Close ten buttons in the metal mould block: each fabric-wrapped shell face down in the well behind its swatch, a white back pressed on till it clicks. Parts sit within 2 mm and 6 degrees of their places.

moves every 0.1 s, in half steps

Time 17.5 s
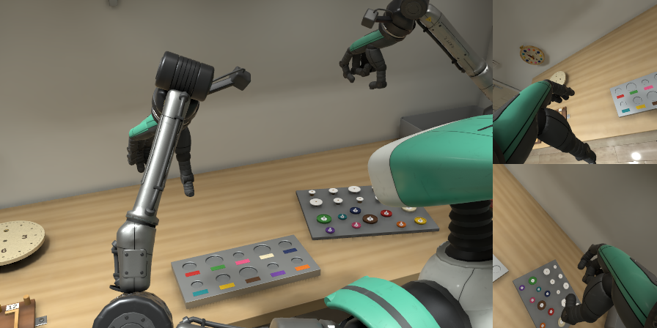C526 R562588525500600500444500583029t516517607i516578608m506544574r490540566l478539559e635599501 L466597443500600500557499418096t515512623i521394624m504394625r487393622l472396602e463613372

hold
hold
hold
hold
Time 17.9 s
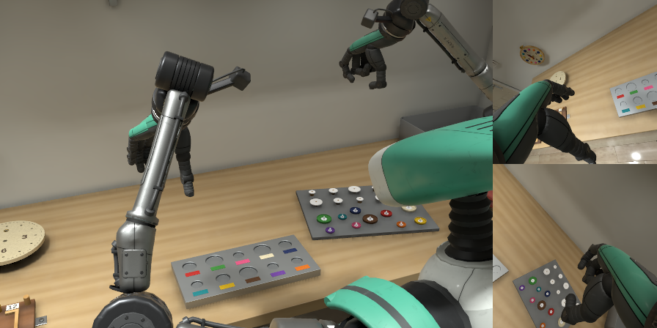C526 R562588525500600500444500583029t516517607i516578608m506544574r490540566l478539559e635599501 L466597443500600500557499418096t515512623i521394624m504394625r487393622l472396602e463613372

hold
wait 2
R500488500500498500500e500486494
R494476504500496500500e496474488
R482474515500494500500e488468485
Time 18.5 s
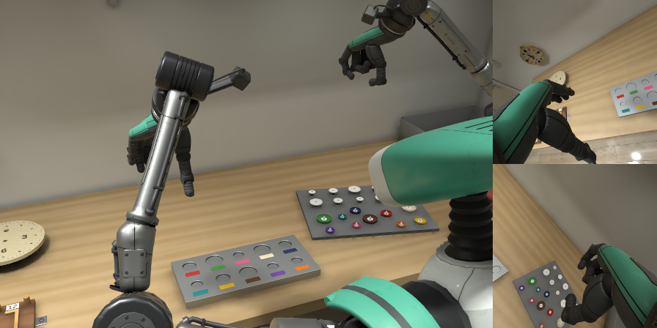C526 R561585525501600500443500582029t516517607i516578608m506544574r490540566l478539559e635597500 L466597443500600499557499418096t515512623i521394624m504394625r487393622l472396602e463613372

R470486525500492500500e481474489
R463524531500490500500
R462566535502490501500
R469590531501492503500
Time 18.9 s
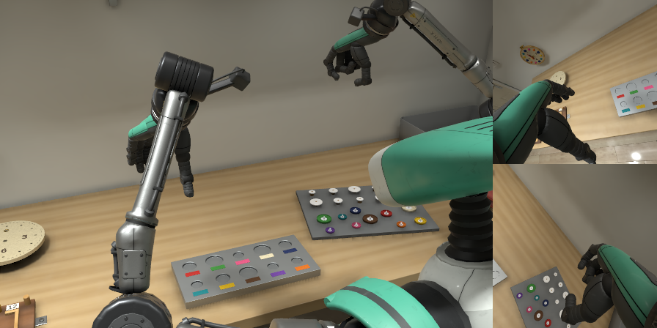C526 R555588530501600500438501579029t516517607i516578608m506544574r490540566l478539559e632596500 L466597443500600500557500418096t515512623i521394624m504394625r487393622l472396602e463613372

R479596522499492502500
R484596513499492502500
R486598510500490500500
R488598509500490500500
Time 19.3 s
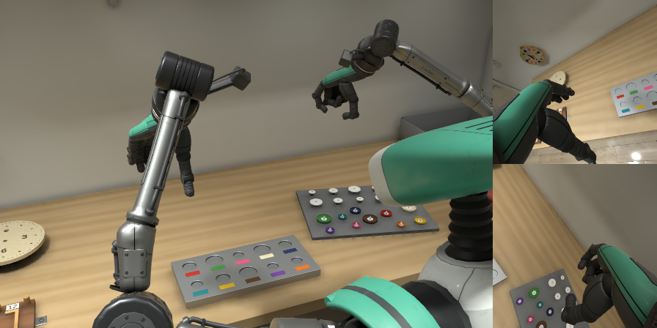C526 R549612535501600500432500574029t516517607i516578608m506544574r490540566l478539559e637607504 L466597443500600500557499418096t515512623i521394624m504394625r487393622l472396602e463613372

R490600509500492500500
R495600509499492502500
R496600505499490502500e532540501
R497598503500490500500e526532499
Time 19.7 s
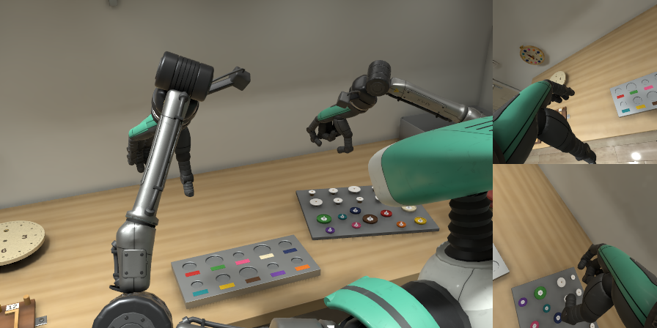C526 R548631537500600500428500570029t516517607i516578608m506544574r490540566l478539559e643617505 L466597443500600500557499418096t515512623i521394624m504394625r487393622l472396602e463613372

R497598503500492500500
R497592501500492500500
R498586499499492502500
R499570502499490502500
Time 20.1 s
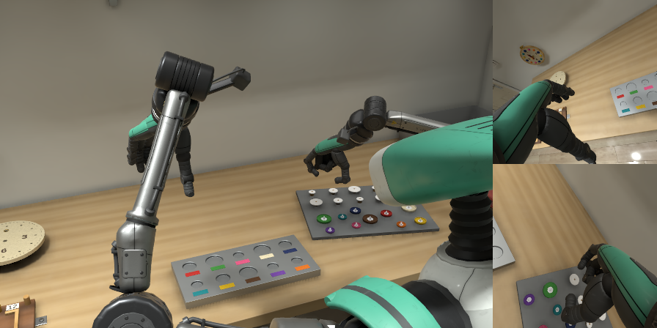C526 R547654537500600500423500564029t516517607i516578608m506544574r490540566l478539559e647624505 L466597443500600500557499418096t515512623i521394624m504394625r487393622l472396602e463613371

R502556501500490500500
R500536500
R500522500502496501500
hold
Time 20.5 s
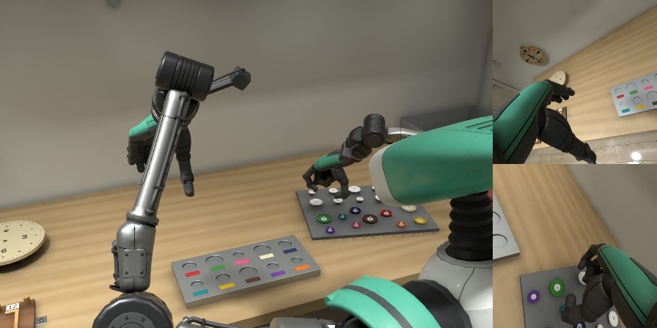C526 R547663538500600500420500560029t516517607i516578608m506544574r490540566l478539559e648628505 L466597443500600500557499418096t515512623i521394624m504394625r487393622l472396602e463613371

R501502498500498500500
hold
hold
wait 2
R499500504
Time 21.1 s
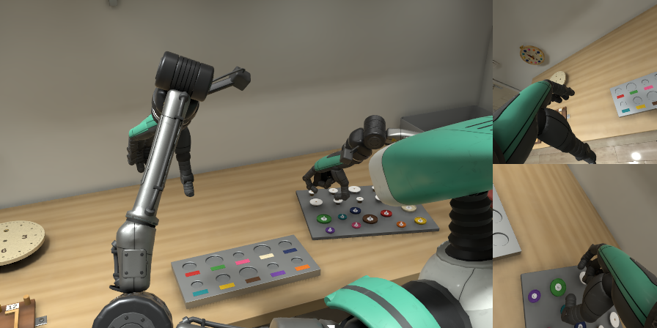C526 R547663537500600500419500559029t516517607i516578608m506544574r490540566l478539559e649628505 L466597443500600500557499418096t515512623i521394624m504394625r487393622l472396602e463613371

R499504508
R499524508
R499546508
R501554504
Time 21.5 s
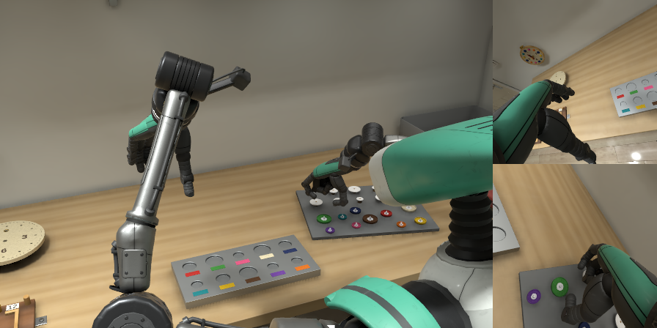C526 R547670539500600500419500559029t516517607i516578608m506544574r490540566l478539559e648630505 L466597443500600500557499418096t515512623i521394624m504394625r487393622l472396602e463613371

R499546502
R500532500
R500520500
R500510500
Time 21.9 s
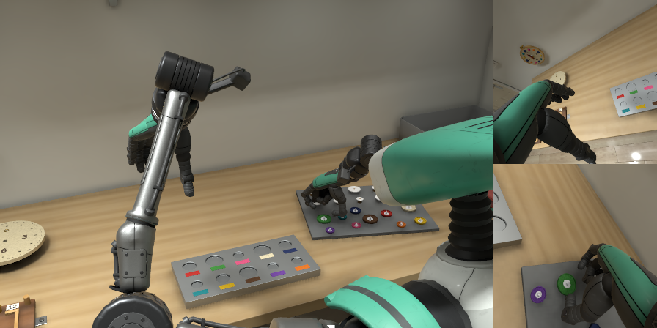C526 R547677539500600500419500559029t516517607i516578608m506544574r490540566l478539559e649632505 L466597443500600500557499418096t515512623i521394624m504394625r487393622l472396602e463613371

R500502500
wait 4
R501502498
R501506498
R501508498
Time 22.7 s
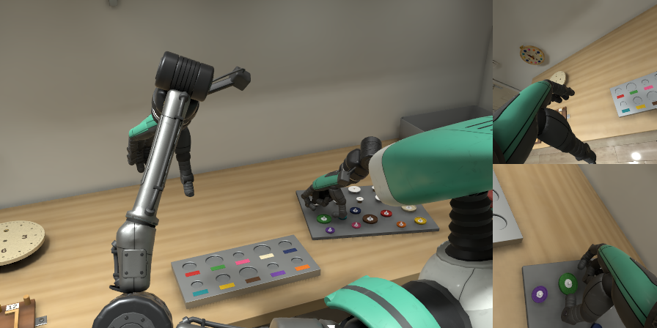C526 R547677539500600500419500559029t516517607i516578608m506544574r490540566l478539559e649633505 L466597443500600500557499418096t515512623i521394624m504394625r487393622l472396602e463613371

R500510500
R500512500
R501512498
R501510498
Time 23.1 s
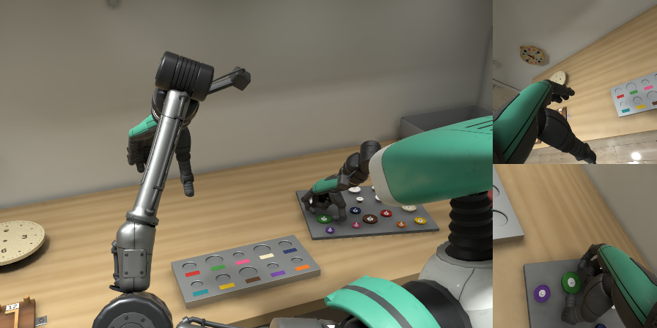C526 R547680539500600500419500559029t516517607i516578608m506544574r490540566l478539559e649633504 L466597443500600500557499418096t515512623i521394624m504394625r487393622l472396602e463613371

R500510500
R500510500
R500508500
R500506500
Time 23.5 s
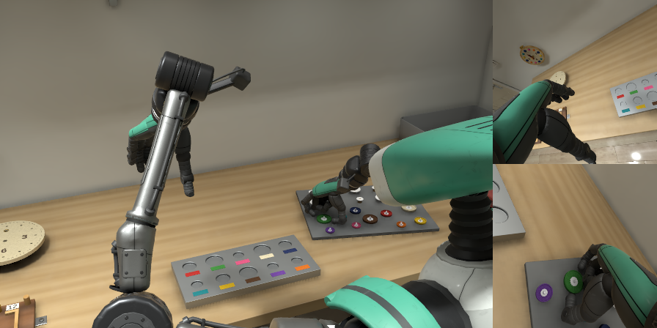C526 R547682539500600500419500559029t516517607i516578608m506544574r490540566l478539559e649634504 L466597443500600500557499418096t515512623i521394624m504394625r487393622l472396602e463613371

R500498500
hold
hold
hold
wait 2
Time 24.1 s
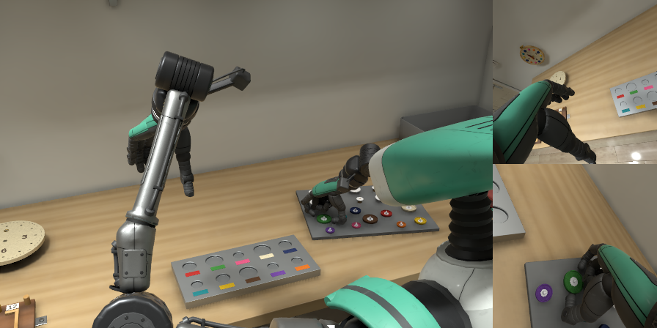C526 R547682539500600500419500559029t516517607i516578608m506544574r490540566l478539559e649634504 L466597443500600500557499418096t515512623i521394624m504394625r487393622l472396602e463613371

R501500496
R502500494
R501502496
R501504498
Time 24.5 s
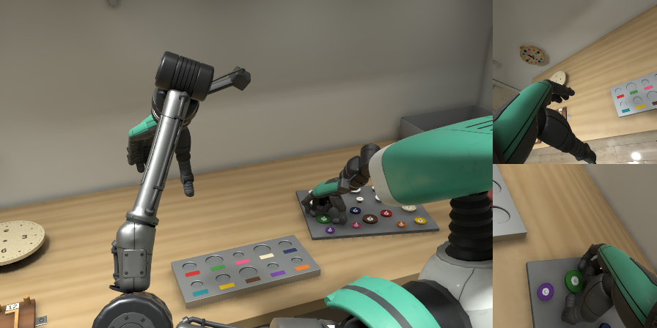C526 R547682539500600500419500559029t516517607i516578608m506544574r490540566l478539559e649634504 L466597443500600500557499418096t515512623i521394624m504394625r487393622l472396602e463613371

hold
Rt501506500i501495500
hold
Ri501495500
Ri500495500
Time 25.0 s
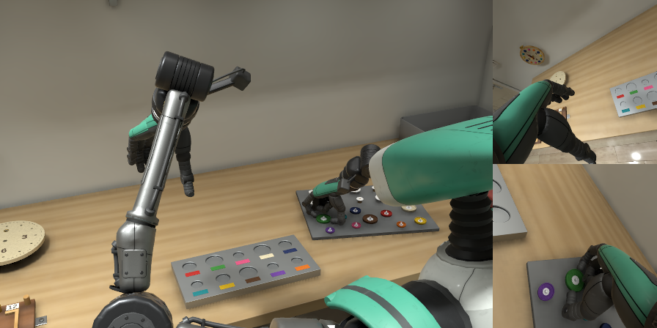C526 R547682539500600500419500559022t516522607i517573607m506544574r490540566l478539559e649634504 L466597443500600500557499418096t515512623i521394624m504394625r487393622l472396602e463613371

Ri500495500
Rt500498500i500499500
Rt500500499i500499499m500500497r500500497l501500498
hold
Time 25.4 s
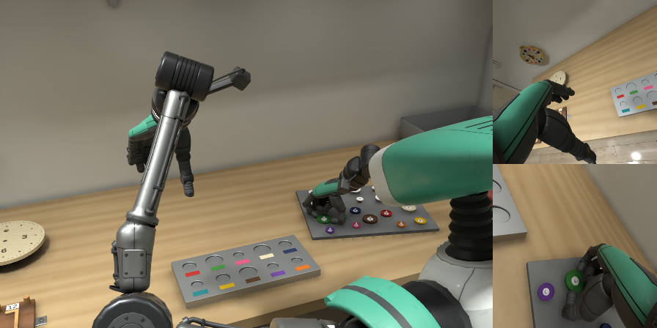C526 R547682539500600500419500559022t516521606i517571607m506544574r490540566l479539559e649634504 L466597443500600500557499418096t515512623i521394624m504394625r487393622l472396602e463613371

Rt500503499i500497499m500500497r500500497l501500497
Ri500497500m500500497r500500497
hold
Rm500500497r500501498l500501498
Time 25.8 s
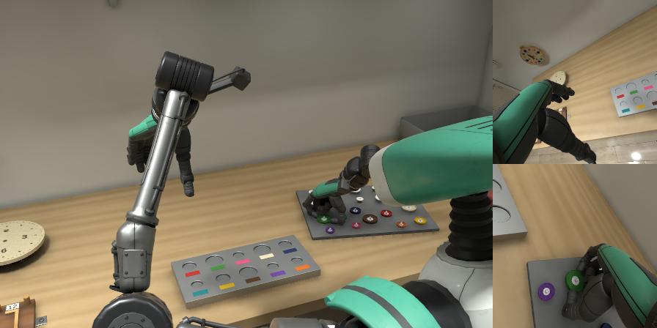C526 R547682538500600500419500559020t516522606i517570607m506544569r490540562l479539556e649634504 L466597443500600500557499418096t515512623i521394624m504394625r487393622l472396602e463613371

hold
R500498500
R500492500
R500484500
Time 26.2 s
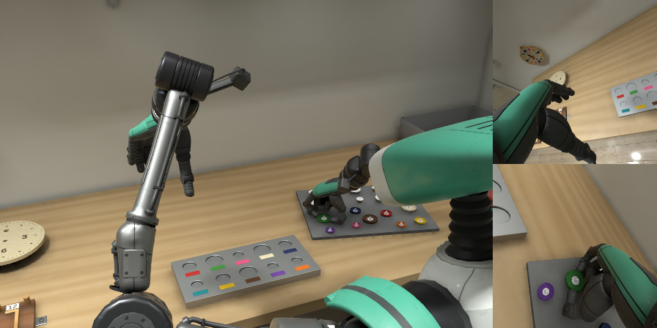C526 R547681538500600500419500559019t517523606i517570608m506544568r490541561l479540554e649634504 L466597443500600499557499418096t515512623i521394624m504394625r487393622l472396602e463613371

R500476500
R495472496
R484468490
R467466479
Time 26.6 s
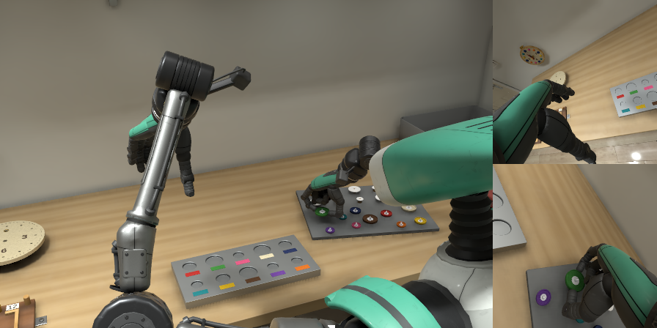C526 R545676538500600500419500559019t517523606i517570608m506544568r490541561l479540554e648633505 L466597443500600500557499418096t515512623i521394624m504394625r487393622l472396602e463613371

R448468468
R430474458
R420480450
R417484448
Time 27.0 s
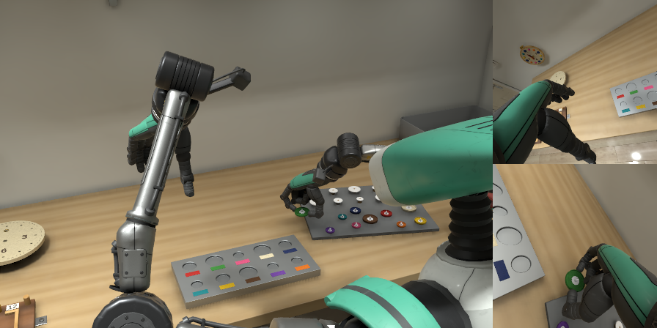C526 R529670528500600500419500559019t517523606i517570608m506544568r490541561l479540554e636631508 L466597443500600499557499418096t515512623i521394624m504394625r487393622l472396602e463613371

R417488448
R417494448
R417496448e418488498
R415496448499500502500
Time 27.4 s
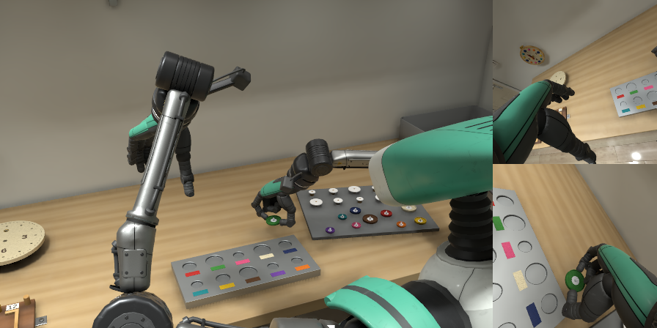C526 R513669518500600500419500559019t517523606i517570608m506544568r490541561l479540554e618629508 L466597443500600499557499418096t515512623i521394624m504394625r487393622l472396602e463613372

R415498448
R417502448
R417504448
R420508450500500500500
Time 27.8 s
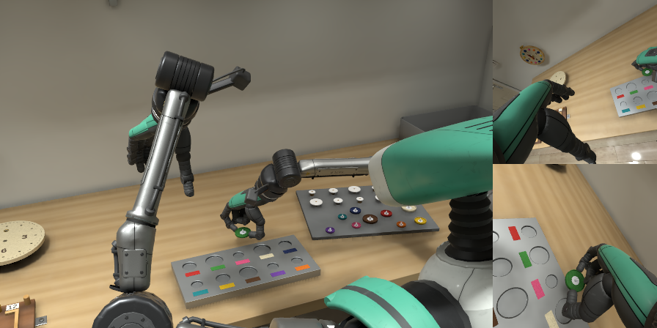C526 R495669506500600500419500559019t517523606i517570608m506544568r490541561l479540554e599628504 L466597443500600499557499418096t515512623i521394624m504394625r487393622l472396602e463613372

R425512454
R436514460
R450518469
R467518479
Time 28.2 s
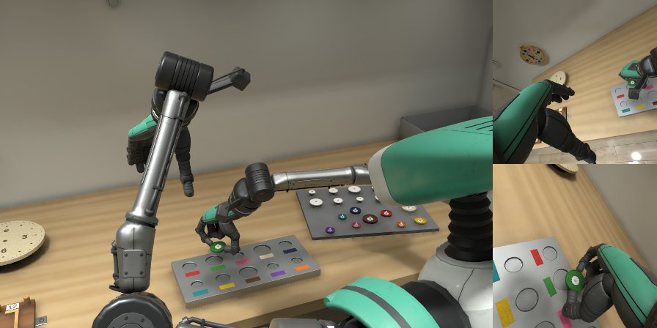C526 R480673497500600500419500559019t517523606i517570608m506544568r490541561l479540554e585629496 L466597443500600500557499418096t515512623i521394624m504394625r487393622l472396602e463613372

R483516489
R493510495
hold
hold
R502500501
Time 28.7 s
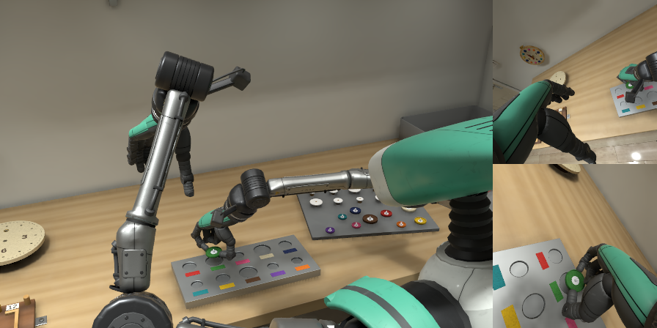C526 R478675496500600500419500559019t517523606i517570608m506544568r490541561l479540554e583630495 L466597443500600500557499418096t515512623i521394624m504394625r487393622l472396602e463613372

hold
R499506502
R499514504
R501518504t500501501i501497499r499501499
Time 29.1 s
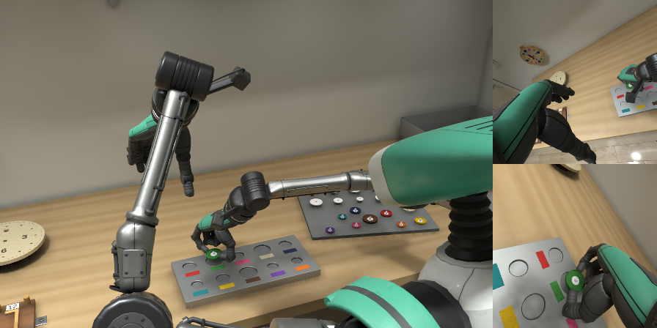C526 R478677497500600500419500559019t517523606i517570608m506544568r490541560l479540554e583631495 L466597443500600500557499418096t515512623i521394624m504394625r487393622l472396602e463613372

R501516503
R502512501
R500508500t500503499i500496499
R500504500t500501499i500498499
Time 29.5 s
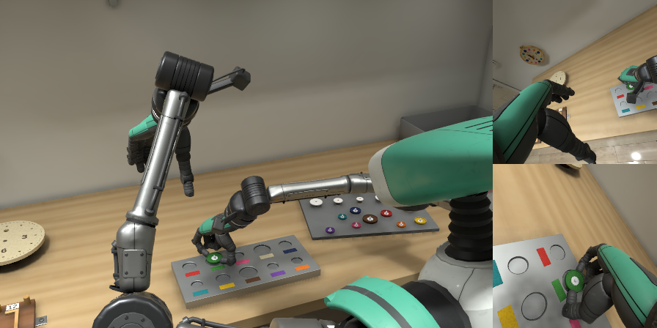C526 R478679497500600500419500559019t516522607i517570607m506544568r490542560l479540554e583632495 L466597443500600500557499418096t515512623i521394624m504394625r487393622l472396602e463613372

Rt500500499i500501500
Rt500499500
Rt500498500i500502500
Rt500497500i500503500
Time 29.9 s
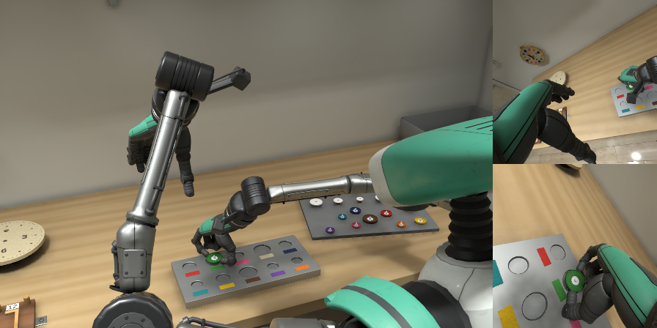C526 R478679497500600500419500559022t516521606i517571607m506544568r490542560l479540554e583632495 L466597443500600500557499418096t515512623i521394624m504394625r487393622l472396602e463613372

Rt500496500i500503500
Rt499496501i499504501
Rt498496501i499504501
Rt499497501
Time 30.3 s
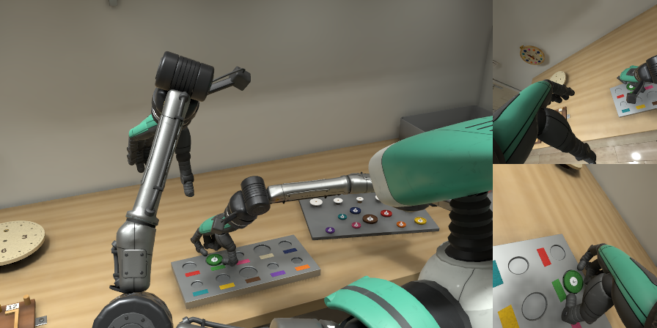C526 R478679497500600500419500559028t515517607i516576608m506544568r490542560l479540554e583632495 L466597443500600500557499418096t515512623i521394624m504394625r487393622l472396602e463613372

Ri500502500
hold
hold
R500496500t501501499i500499500m500500506r500499506l500499505
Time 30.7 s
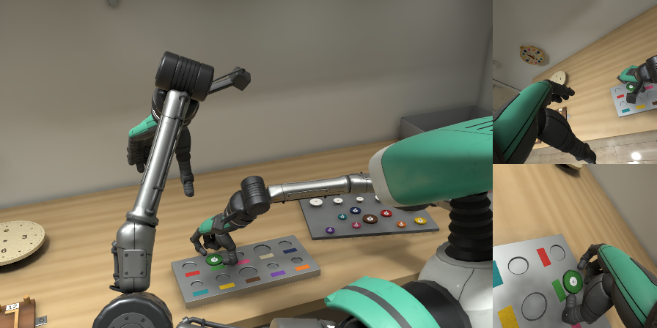C526 R478679497500600500419500559029t515517607i517577607m506544568r490542560l479540554e583632495 L466597443500600500557499418096t515512623i521394624m504394625r487393622l472396602e463613372

R500490500
R500480500m500500505
R504476501t500501500m500500502
R515472512
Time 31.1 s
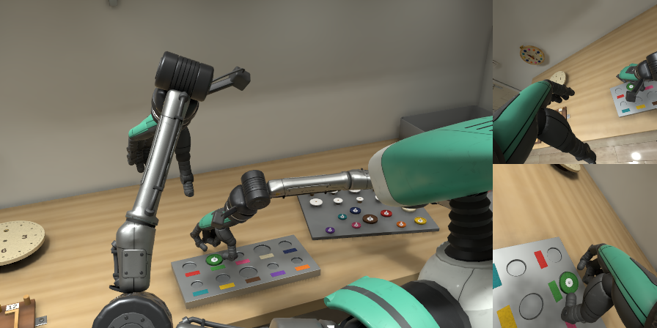C526 R479675497500600500419500559027t516518606i517576608m506543574r490541566l478539559e583630495 L466597443500600500557499418096t515512623i521394624m504394625r487393622l472396602e463613372

R527472525500502500500
R546476542
R562480557
R574484565500502500500
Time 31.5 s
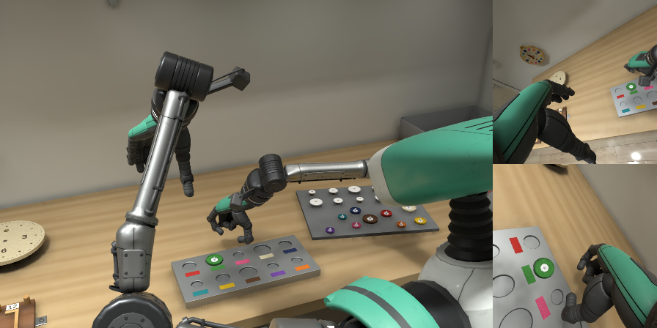C526 R490670507500600500420500560026t516518606i517576608m506543574r490541566l478539559e592628501 L466597443500600500557499418096t515512623i521394624m504394625r487393622l472396602e463613372

R578488571
R581492574
R581496574498502499500
R581498574
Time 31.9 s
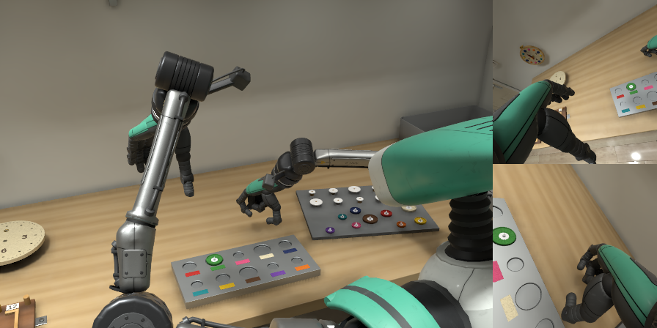C526 R507669524500600500421500561026t516518606i517576608m506543574r490541566l478539559e610629507 L466597443500600500557499418096t515512623i521394624m504394625r487393622l472396602e463613372

R582500573500502500500
R582502573
R581504574
R580506574500502500500
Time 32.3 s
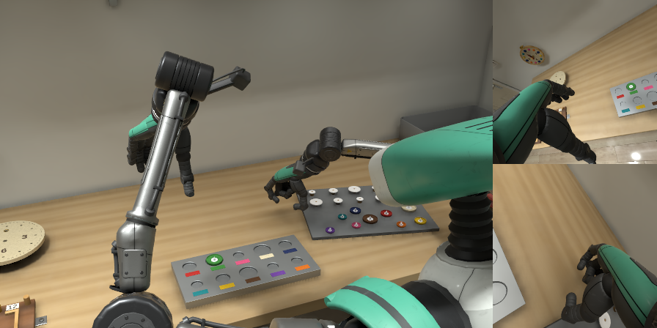C526 R525670540499600500421500562026t516518606i517576608m506543574r490541566l478539559e625630508 L466597443500600500557499418096t515512623i521394624m504394625r487393622l472396602e463613372

R578508571
R575512568500502500500
R568516563501502498500
R554520550501502498500
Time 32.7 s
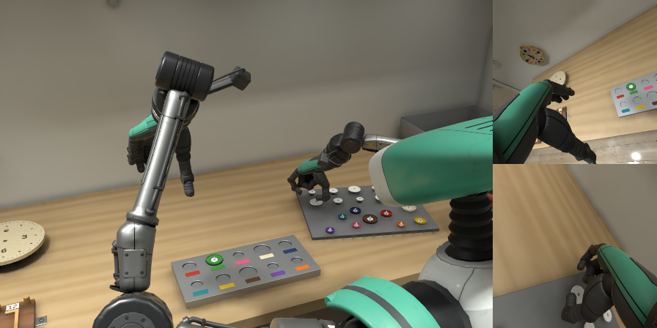C526 R540673554500600500422500563026t516518606i517576608m506543574r490541566l478539559e636632508 L466597443500600500557499418096t515512623i521394624m504394625r487393622l472396602e463613372

R540520536500502500500
R526520522500502500500
R513516511
R505510504
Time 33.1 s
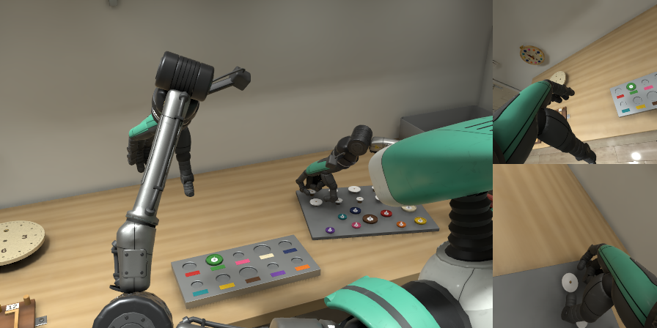C526 R545677558500600500423500564026t516518606i517576608m506543574r490541566l478539559e640634507 L466597443500600500557499418096t515512623i521394624m504394625r487393622l472396602e463613372

hold
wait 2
R498498499
R498500499
R498506499
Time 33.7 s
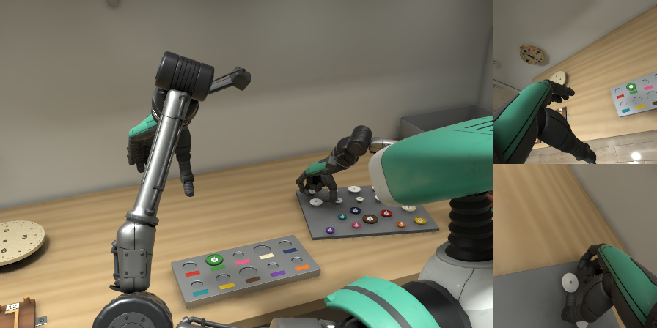C526 R544677558500600500423500564026t516518606i517576608m506543574r490541566l478539559e640634507 L466597443500600500557499418096t515512623i521394624m504394625r487393622l472396602e463613372

R498514499
R500514500
R500510500
hold
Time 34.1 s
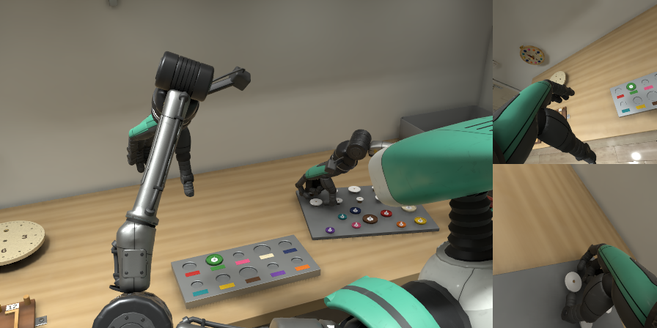C526 R544680558500600500423500564026t516518606i517576608m506543574r490541566l478539559e639635507 L466597443500600500557499418096t515512623i521394624m504394625r487393622l472396602e463613372

R501502498
Rt501503500i500497500
Rt501505500i500495500
Ri500495500
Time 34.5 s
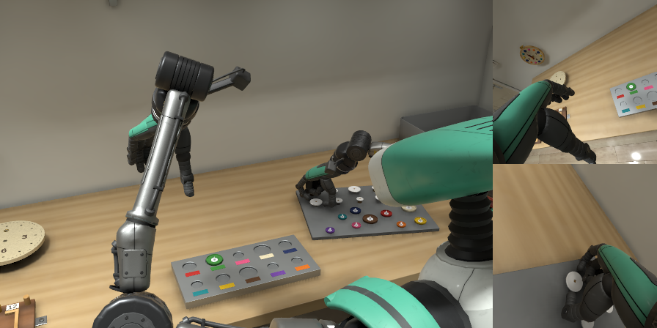C526 R544680558500600500423500564023t517521606i517573607m506543574r490541566l478539559e640635507 L466597443500600500557499418096t515512623i521394624m504394625r487393622l472396602e463613372

Ri500495500
Ri501495500
Ri501495500
Rt500503500i500495500
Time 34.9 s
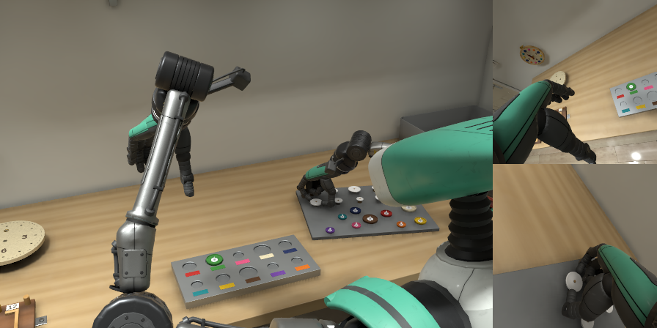C526 R544680558500600500423500564018t517523607i517568608m506543574r490541566l478539559e640635507 L466597443500600500557499418096t515512623i521394624m504394625r487393622l472396602e463613372

R500500500t500500499i500499499
Rt500502499i500498499m500500497r500500498l501500498
Rr500500497
Rt500503499i500497499m500500497l501500497
Ri501496499m500500497r500500497
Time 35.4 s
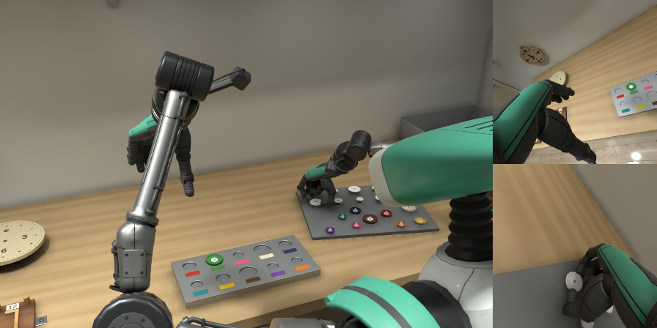C526 R544680558500600500423500564016t517524606i517567608m506543571r490541563l479539557e640635507 L466597443500600500557499418096t515512623i521394624m504394625r487393622l472396602e463613372

Rm500500497r500500497l500500498
R500498500m500500497l500501498
R500494500
R500486500m500501498r500501498l500501499
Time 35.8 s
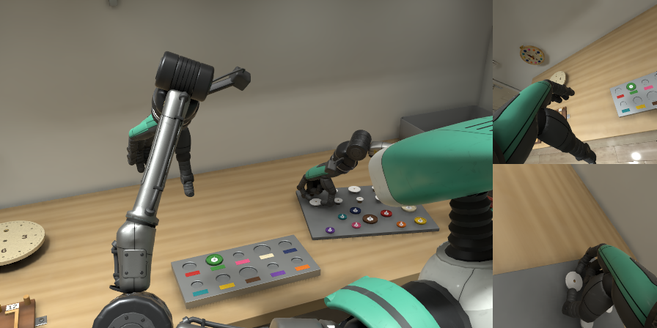C526 R544680558500600500423500564016t517525606i518568608m506543567r490541560l479540554e640635507 L466597443500600500557499418096t515512623i521394624m504394625r487393622l472396602e463613372

R500480500
R499476497
R488472487
R473470475
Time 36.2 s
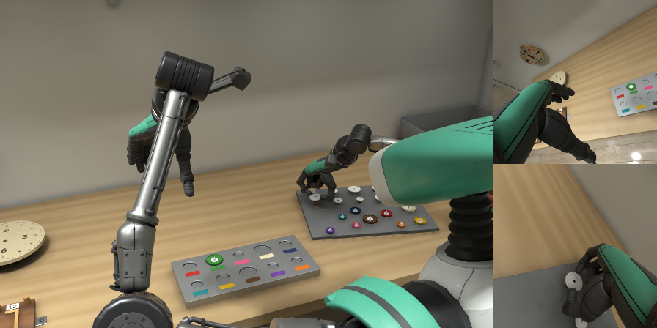C526 R544676558500600500423500564016t517525606i518568608m506544566r490541559l478541554e639633507 L466597443500600500557499418096t515512623i521394624m504394625r487393622l472396602e463613372

R453472459
R438478443500498500500
R427484433
R422488429
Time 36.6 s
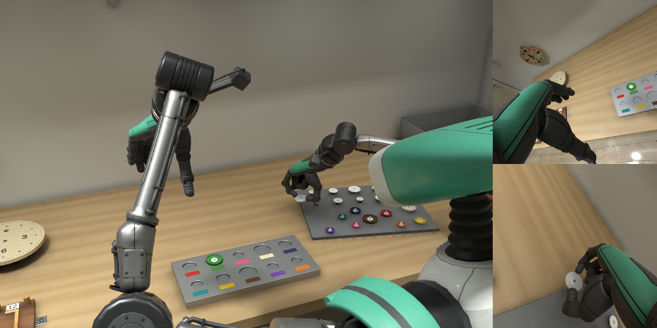C526 R531670546500600500422500563016t517525606i518568608m506544566r490541559l478541554e631631508 L466597443500600499557499418096t515512623i521394624m504394625r487393622l472396602e463613372

R419490426500498500500
R420494426e436486500
R420496426
R420496426500498500500
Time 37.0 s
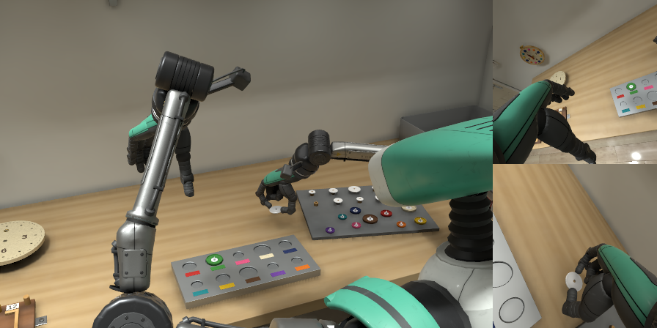C526 R516669532500600500422500562016t517525606i518568608m506544566r490541559l478541554e617629508 L466597443500600499557499418096t515512623i521394624m504394625r487393622l472396602e463613372

R419500424
R419502426
R420504426499498502500
R420506426
